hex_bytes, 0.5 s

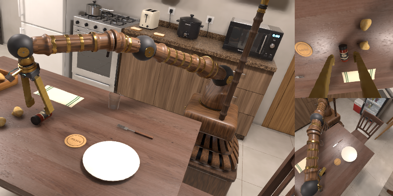R -402 649 1005, 9 97 24, -94 0 35, 88. Camera 735, 8 46 89, 99 -17 0

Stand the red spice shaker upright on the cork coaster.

8518069E180080080080C
